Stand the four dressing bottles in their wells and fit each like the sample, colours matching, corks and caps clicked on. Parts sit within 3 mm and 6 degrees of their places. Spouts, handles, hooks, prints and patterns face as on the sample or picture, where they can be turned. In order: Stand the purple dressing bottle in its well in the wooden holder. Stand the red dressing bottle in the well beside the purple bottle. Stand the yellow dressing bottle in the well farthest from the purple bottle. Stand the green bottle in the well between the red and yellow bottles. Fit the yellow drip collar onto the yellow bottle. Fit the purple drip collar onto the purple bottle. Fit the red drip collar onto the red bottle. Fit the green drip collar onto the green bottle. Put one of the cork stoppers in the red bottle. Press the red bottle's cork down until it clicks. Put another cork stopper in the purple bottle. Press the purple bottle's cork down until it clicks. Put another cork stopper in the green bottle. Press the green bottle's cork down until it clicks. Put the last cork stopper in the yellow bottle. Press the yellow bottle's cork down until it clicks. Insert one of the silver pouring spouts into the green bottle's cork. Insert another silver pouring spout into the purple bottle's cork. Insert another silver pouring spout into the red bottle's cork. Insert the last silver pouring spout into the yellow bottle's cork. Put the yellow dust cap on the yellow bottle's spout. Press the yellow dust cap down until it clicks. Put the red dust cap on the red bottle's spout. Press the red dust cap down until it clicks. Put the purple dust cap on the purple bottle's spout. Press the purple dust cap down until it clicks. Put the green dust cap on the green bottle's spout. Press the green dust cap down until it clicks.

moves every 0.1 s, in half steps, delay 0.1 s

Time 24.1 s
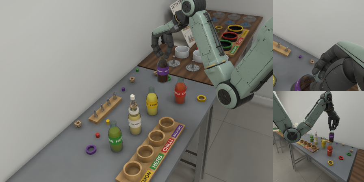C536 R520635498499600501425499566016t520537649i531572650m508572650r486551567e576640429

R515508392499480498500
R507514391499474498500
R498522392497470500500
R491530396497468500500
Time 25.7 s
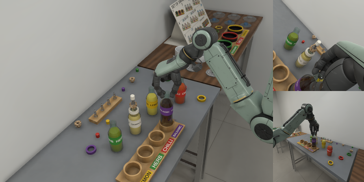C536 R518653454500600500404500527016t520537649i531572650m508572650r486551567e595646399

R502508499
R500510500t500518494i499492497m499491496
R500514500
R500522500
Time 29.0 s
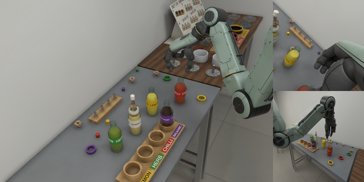C536 R536650497499600499407500536050t519521649i531590650m508590650r486548579e586643423

R513534522
R505522507
hold
hold
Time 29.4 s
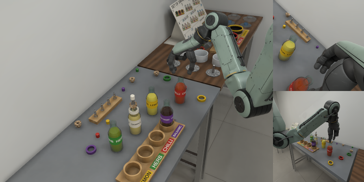C536 R539657502500600500407500538050t519521649i531590650m508590650r486548579e588643424

hold
R498510497t500502500i499499500m500498500
R496520491t500505500i499495500m500495500
R496528491t500506500i500495500m500494500
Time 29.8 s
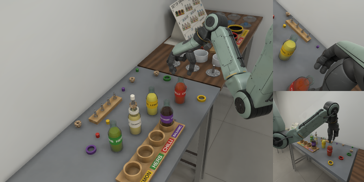C536 R539658501500600500407500538049t519522649i531590650m508589650r486548579e588643423

R497530492t500505500i500495500m500494500
R498526497t500504500i500495500m500494500
R500520500t500504500i500495500m500494500
R500514500t500504500i500495500m500494500
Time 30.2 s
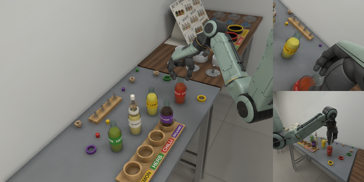C536 R538664500500600500407500538035t519528649i531583650m508581650r486548579e588644419

R500508500t500505500i500495500m500494500
Rt500505500i500495500m500494500
Rt500505500i500495500m500494500
Rt500505500i500495500m500494500
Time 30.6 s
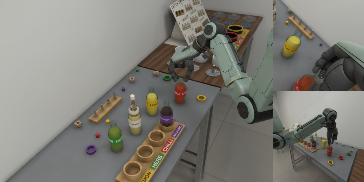C536 R538666500500600500407500538023t519533649i531577650m508574650r486548579e589644418

Rt500501500i500495500m500499499
Ri500495500
Rt500505498i500498499m500496498
Rt501512497i499497498m500492498r500501498
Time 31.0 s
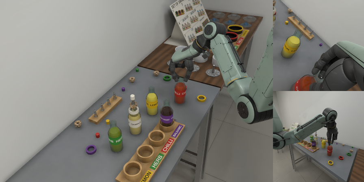C536 R538665500500600500407500538020t519534649i531572651m508573650r486548579e589644418

Rt501516496i499495498m500491497r500500496
hold
Rr500500497
Rr500500497
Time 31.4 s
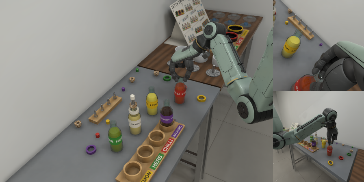C536 R538666500500600500407500538017t520536649i531572650m508572650r487548576e589644418

R502496499r500500497
R500490497r500501497
R503480493i499494498r500501497
R509470484500496500500t501516496i499493498m499491497r500501497
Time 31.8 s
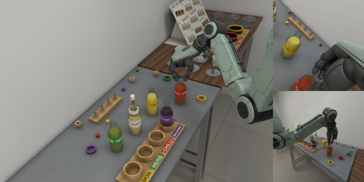C536 R539664500500600500407500538017t520536649i531572650m508572650r486549572e589644418

R521456461500492500500t501518495i498492497m499490496r500501497
R530450438500492500500t501519494
R527450420500490500500r500501498
R522456409499490498500r500502499
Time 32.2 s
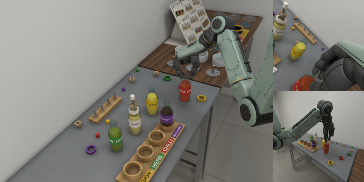C536 R544654487499600501405499532016t520537649i530573650m508572651r486550568e591645413

R509468404497492500500
R495480401497492500500
R479494400497490500500
R467504401497486500500
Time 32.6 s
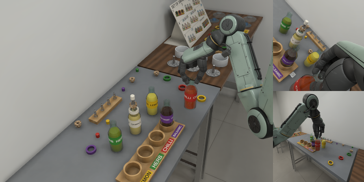C536 R543649466500600501403500526016t520537649i530573650m508572651r486552568e594646399

R461508405498476501500
R458508412498470501500
R457502420498466501500
R452496428498466501500
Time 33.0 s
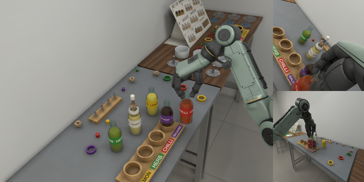C536 R534651446500600501400500505016t520537649i530573650m508572651r486552568e599645390

R438492443498476501500
R425490455498486501500
R415494472498498501500
R407502489498512501500
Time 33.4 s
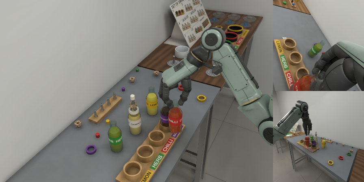C536 R522650436501600501400501493016t520537649i530573650m508572651r486552568e598646394

R418506498500516503500
R443506503500512503500
R471504503500508503500
Rt500518495i499491497
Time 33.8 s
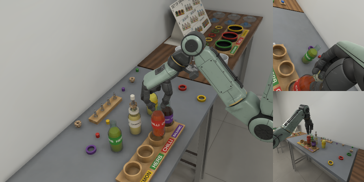C536 R506651436501600500400501503016t520537649i530573650m508572651r486552568e592646401

hold
R500498500
hold
R498504497
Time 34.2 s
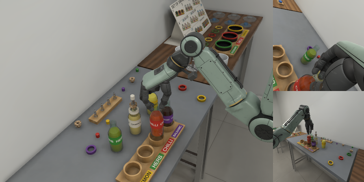C536 R506651436500600500400500503016t520537649i531572650m508572651r486552568e592646401

R497510495
R497510495
R500508497
R502510499
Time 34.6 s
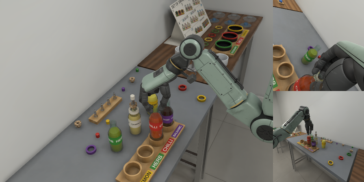C536 R505654435500600500400500503016t520537649i531572650m508572651r486552568e594646400

R500514500
R500520500
R500524500
R500524500
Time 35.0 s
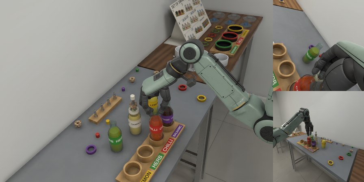C536 R505658435500600500400500503016t520537649i531572650m508572651r486552568e596646398

R500520500
R500514500
R500508500
hold
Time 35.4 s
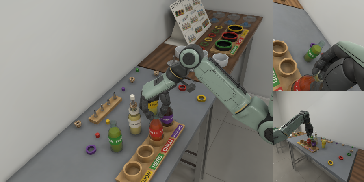C536 R505662435500600500400500503016t520537649i531572650m508572651r486552568e598646397

hold
R500504500t500512497i499494498m500493497
Rt500503499i500499499m500498499
Rt500499500i500501500m500501500
hold
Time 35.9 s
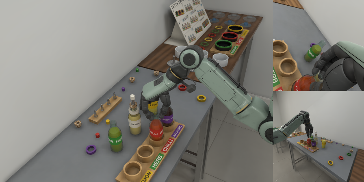C536 R505662435500600500400500503018t520535649i531573649m508572650r486552568e598646397

Ri500501500m500501500
Rt500500499i500502500m500501500
Ri500501500
R500488500t500497500i500504500m500504500
R500470500t500493500i500507500m500510499r500498505
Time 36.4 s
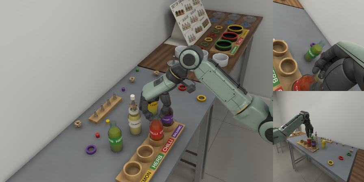C536 R506662435500600500400500503021t520534648i531575650m508574651r486552568e598646397

R498456511t500489500i500510500m500512499r500499506
R496450525500502500500t500489500i500511501m500512500r500499506
R494452551i499509500m500509500r500499506
R491456577500504500500t500498500r500498505
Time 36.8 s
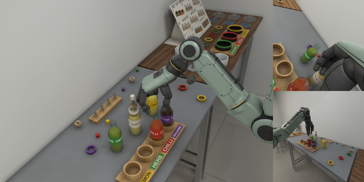C536 R505654438500600501400500504043t519524648i531585650m508586650r486551573e593646400

R491464596500508500500m500502500r500498504
R494476604499508498500i500501500
R497492604500508500500
R500506605502510499500r500500501
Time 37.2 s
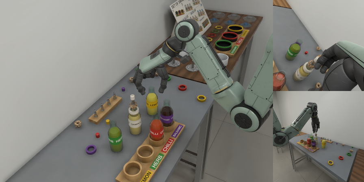C536 R503646457500600500400500508050t519521648i530590650m508591650r487548579e580644413

R503524598502510499500
R504538590501508502500
R505542567503506500500
R504540537
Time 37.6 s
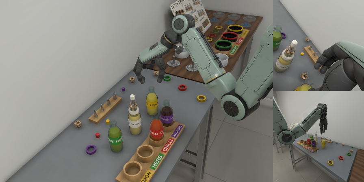C536 R504651479500600499401500515050t519522648i530591650m508591650r486548580e577642423

R502528513503502500500
R501512502
hold
hold
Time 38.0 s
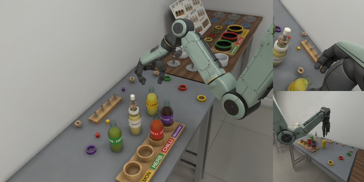C536 R504656485500600500401500517050t519522648i530591650m508591650r486548580e578642423

R499512496m500499500
R498522490t500504500i500497500m500496500
R498528490t500505500i500496500m500495500
R499528491i500496500m500495500
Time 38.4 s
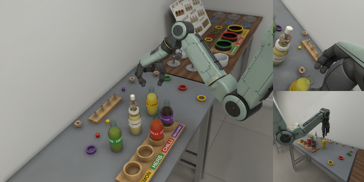C536 R504659484500600500401500517048t520522648i530590650m508589650r486548580e578643421

R499526496t500504500i500496500m500495500
R499520498t500503500i500496500m500495500
R500514500t500503500i500496500m500495500
R500508500t500504500i500496500m500495500
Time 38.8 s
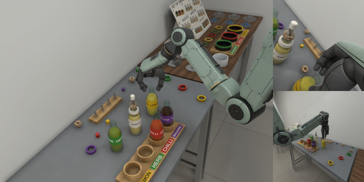C536 R504664482500600500401500517037t520528648i530584650m508583650r486548580e580643419

Ri500496500m500495500
Rt500504500i500496500m500495500
Rt500504500i500496500m500495500
Rt500504500i500496500m500495500
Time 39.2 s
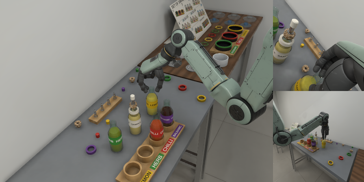C536 R504666482500600500401500517027t520531649i530579650m508576650r486548580e580644418

Rt500504500i500496500m500495500
Rt500504500i500496500m500498500
Rt500499500i500496500m500500499
Ri500496500m500500499
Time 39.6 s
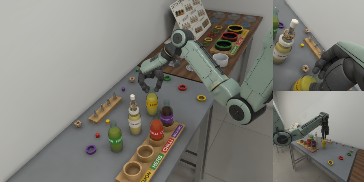C536 R504665482500600500401500517020t520535649i530574650m508573651r486548580e580644418

Rt500505499i500499500m500497499
Rt501512497i500498499m500494498r500500497
Rt501516496i499496498m500493497r500500496
Rt501514497i499495498
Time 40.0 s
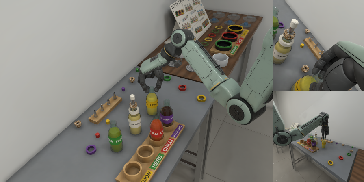C536 R504665482500600500401500517018t520535649i531573650m508572650r486548579e580644418

Rm499492497r500500497
R500496500r500500497
R500488500t501513496i499494498r500500497
R499474498r500501497
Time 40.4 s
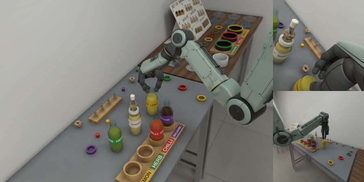C536 R504665482500600500401500517017t520537649i531573650m508572650r487548574e580644418

R496458498t501515496i499493498m500492497r500501497
R488432496t501517495m500491496r500501497
R478412493i499492498m500490496r500501497
R462410487r500501497
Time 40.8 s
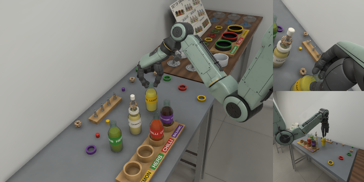C536 R503656482499600501401499517017t520537649i531573650m508572650r486550571e578642422

R447414481r500501498
R436424471
R428434463
R425444455
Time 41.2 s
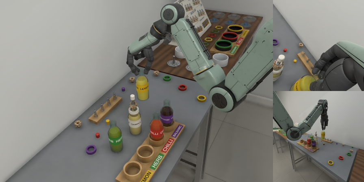C536 R492638478500600501401500517016t520537649i531573650m508572650r486551568e566638430

R423452446
R428460438
R432466430
R440474420498498501500
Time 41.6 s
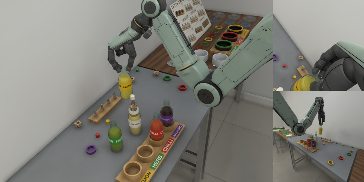C536 R475627466500600500401500517016t520537649i531573650m508572650r486551568e553632431

R451480412
R465484405
R479490400
R497498397
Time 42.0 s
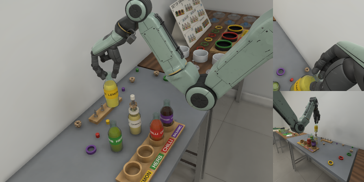C536 R463623444500600500401500516016t520537649i531573650m508572650r486551568e544631420

R510502398
R523510401500498500500
R534518406
R542528410
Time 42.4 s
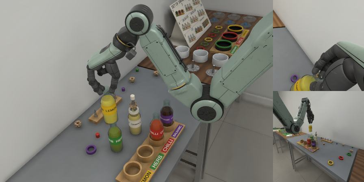C536 R465624424500600501401499516016t520537649i531573650m508572650r486551568e547634412

R547536416
R549548427
R547560438
R538574454
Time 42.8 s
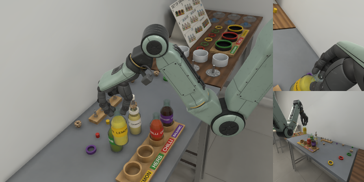C536 R476634404499600501401499515016t520537649i531573650m508572650r486551568e566642401

R530580469
R517566483
R508546494
R502522499
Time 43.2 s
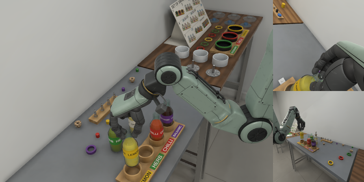C536 R482648398500600501401500515016t520537649i531573650m508572650r486551568e579645400

hold
R500498500500498500500
hold
hold
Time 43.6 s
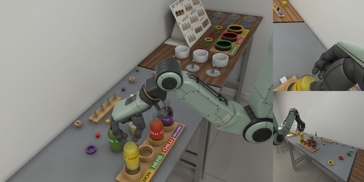C536 R482652398500600500401500514016t520537649i531573650m508572650r486551568e582645400

R498504497
R497510495
R497510495
R499508498
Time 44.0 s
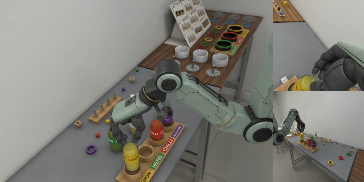C536 R482653397500600500401500514016t520537649i531573650m508572650r486551568e582645400

R500512500
R501516502
R501520502
R500524500
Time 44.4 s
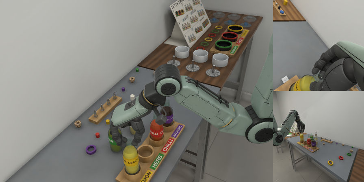C536 R481656397500600500401500514016t520537649i531573650m508572650r486551568e584646400

R500524500
R500520500t502517495i498492497m499489495r500501500
R500512500
R502506499
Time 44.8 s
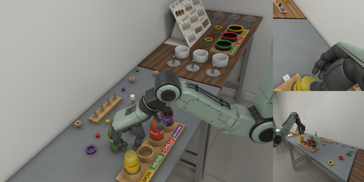C536 R481661397500600500401500514016t520537649i531573650m508572650r486551568e587646400

hold
hold
hold
Rt501513497i499494498m500492497
Rt500504499i500498499m500497499
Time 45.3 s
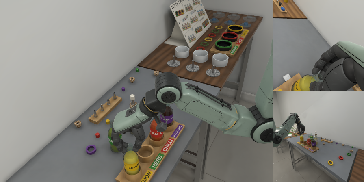C536 R481662397500600500401500514016t521536649i530573650m508571650r486552568e588646400

Rt500499500i500501500m500501500
R498500501
Ri500501500m500501500
Rt500500499i500501500m500501500
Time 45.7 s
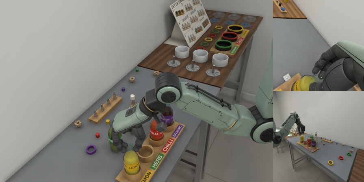C536 R481662397500600500401500514020t521534649i530574650m508573650r486552568e587646400

hold
R500486500t500496500i500504500m500504500
R501468502t499492500i500508500m500510500r500498505
R496450512t499488500i500511500m500513500r500499506
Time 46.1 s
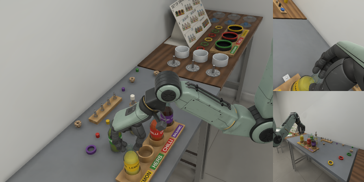C536 R481659397500600500401500514028t520530648i531578650m508577650r486551569e586646400

R487442526500498500500t499488500i500512500m500513500r500499506
R473448553499496498500t500494500r500499506
R463462577499496498500t500499500r500498505
R458480590r500499504
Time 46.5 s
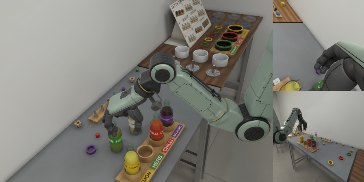C536 R477649406500600500401500513050t519520648i531590650m508590650r487549576e577645401

R457498596
R459520592
R465536583r500500501
R475540559501502502500
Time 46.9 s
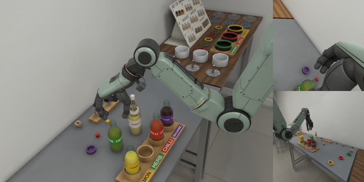C536 R468650426501600499401501512050t520521648i531590650m508590650r486549579e566642407

R486538532
R494524512
R500508503503502500500
hold
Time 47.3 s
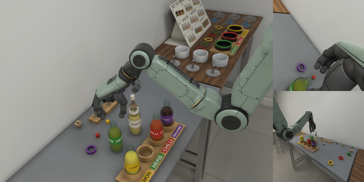C536 R465657433500600499401500513050t519521648i531590650m508590650r486549580e566642410

hold
R501512494t500501500m500498499
R500522490t500504500i500496500m500495499
R500528490t500505500m500495500
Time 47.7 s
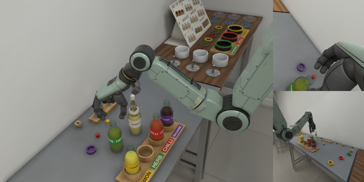C536 R465659432500600500401500513047t520522648i531589650m508588649r486549580e567642409

R500530493i500496500m500496500
R499526496t500504500i500496500m500496500
R499520498t500503500i500496500m500495500
R500514500t500503500i500496500
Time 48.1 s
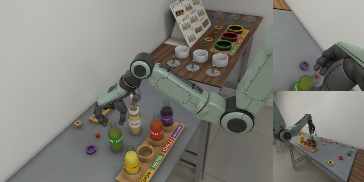C536 R465664431500600500401500513036t520527648i531584650m508582649r486549580e570643408

R500508500t500504500i500496500m500496500
Ri500496500m500496500
Rt500504500i500496500m500496500
Rt500504500i500496500m500496500
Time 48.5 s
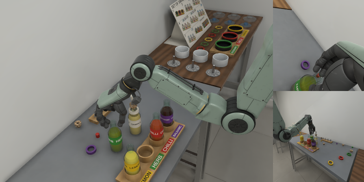C536 R465666431500600500401500513029t520531649i530579650m508578650r486549580e570643407

Rt500504500i500496500m500495500
Rt500504500i500496500
Rt499504500i500496500m500495500
Rt499499500i500496500m500501500
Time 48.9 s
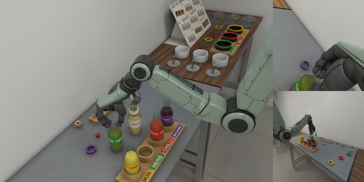C536 R465665431500600500401500513020t520535649i531574650m508573650r486549580e570643407

Rt500503499i500499500m500499499
Rt501510498i499497499m500496498r500500498
Rt502517496i499495498m500492497r500500496
Rt501512497i499495498m500494498
